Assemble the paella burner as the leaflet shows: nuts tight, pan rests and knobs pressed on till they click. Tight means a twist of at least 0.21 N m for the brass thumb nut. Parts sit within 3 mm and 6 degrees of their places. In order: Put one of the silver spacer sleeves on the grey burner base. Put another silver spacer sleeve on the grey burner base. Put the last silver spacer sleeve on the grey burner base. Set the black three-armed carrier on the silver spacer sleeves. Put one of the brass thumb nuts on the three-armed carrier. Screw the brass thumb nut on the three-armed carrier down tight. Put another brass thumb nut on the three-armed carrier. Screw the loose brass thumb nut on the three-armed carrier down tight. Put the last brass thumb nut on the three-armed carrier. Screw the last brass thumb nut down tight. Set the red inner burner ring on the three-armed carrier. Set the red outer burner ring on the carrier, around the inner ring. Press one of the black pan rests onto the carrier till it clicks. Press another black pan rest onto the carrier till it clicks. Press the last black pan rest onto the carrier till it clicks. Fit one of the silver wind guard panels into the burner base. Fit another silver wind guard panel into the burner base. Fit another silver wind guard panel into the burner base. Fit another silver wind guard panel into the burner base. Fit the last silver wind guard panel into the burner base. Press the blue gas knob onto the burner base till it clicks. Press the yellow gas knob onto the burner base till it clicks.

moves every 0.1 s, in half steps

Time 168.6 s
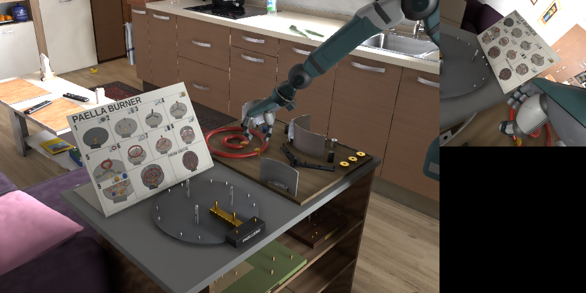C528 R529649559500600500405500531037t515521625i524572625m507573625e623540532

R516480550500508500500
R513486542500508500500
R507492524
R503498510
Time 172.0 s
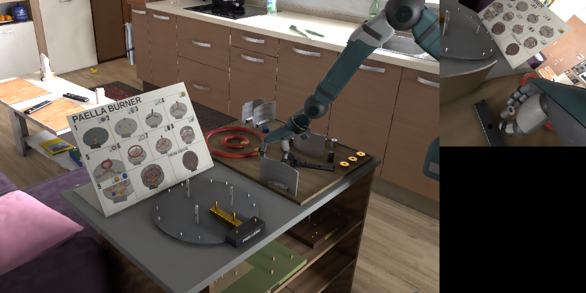C528 R545675564500600500407500538032t515523625i524570625m507570625e618548539

Rt500505500i500495500m500495500
Rt500505500i500495500m500495500
Rt500505500i500495500m500495500
Rt500505500i500495500m500495500
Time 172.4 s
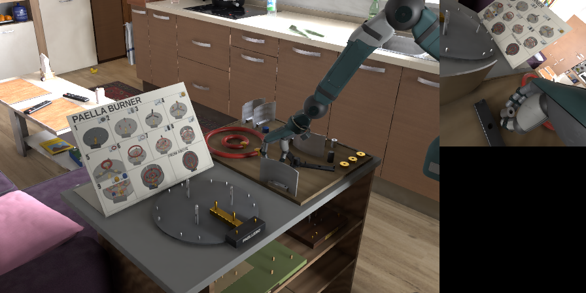C528 R545675564500600500407500538021t515529625i524564625m507565625e618548539

Rt500505500i500495500m500495500
Rt500505500i500495500m500495500
Rt500501499i500499499m500499499
Rt500506498i500498499m500497498
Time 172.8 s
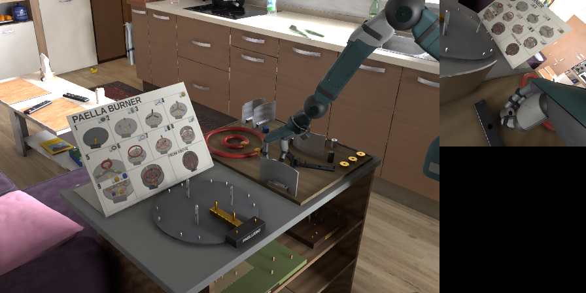C528 R545674564500600500407500538015t516531625i524561625m507562626e618548539

Rt501511496i499496498m499495497
Rt501514496i499494498m499494497
Rt501512496
Rm500494498
